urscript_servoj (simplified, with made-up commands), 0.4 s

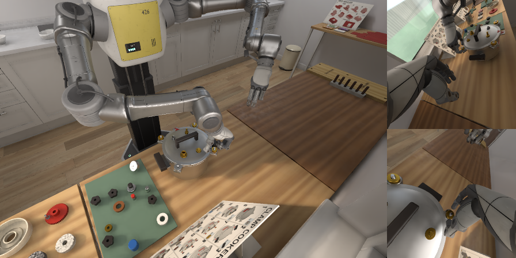R joints 67 29 -67 86 78 -64 -16, 659 9 136, -3 -20 -98, 14 97 -21, 18, tips 16 27 123, 18 75 124, 7 47 78, -11 44 70. L joints 71 80 -82 119 89 -35 -2, 603 271 232, 0 0 -100, -57 82 0, 32, tips 15 -27 135, 26 -74 136, 7 -75 136, -11 -43 71. Torso joints 802. Base. Camera 956 -342 703, -55 44 -71, 61 79 2
right: servoj([1.1648, 0.5084, -1.1733, 1.5043, 1.3697, -1.1241, -0.2790])
right: rq_move(210)
right: set_thumb([0.016, 0.027, 0.123])
right: set_index([0.018, 0.075, 0.124])
right: set_middle([0.007, 0.047, 0.078])
right: set_ring([-0.011, 0.044, 0.070])
left: servoj([1.2354, 1.3933, -1.4264, 2.0706, 1.5518, -0.6108, -0.0288])
left: rq_move(177)
left: set_thumb([0.015, -0.027, 0.135])
left: set_index([0.026, -0.074, 0.136])
left: set_middle([0.007, -0.075, 0.136])
left: set_ring([-0.011, -0.043, 0.071])
set_torso([0.802])
set_base([0.000, 0.000, 0.0000])

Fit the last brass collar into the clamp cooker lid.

right: servoj([1.1707, 0.5151, -1.1678, 1.5144, 1.3750, -1.1322, -0.2740])
right: set_thumb([0.016, 0.026, 0.123])
right: set_index([0.017, 0.075, 0.124])
right: set_middle([0.007, 0.047, 0.080])
right: set_ring([-0.011, 0.044, 0.071])
left: set_thumb([0.014, -0.027, 0.134])
left: set_middle([0.007, -0.075, 0.135])
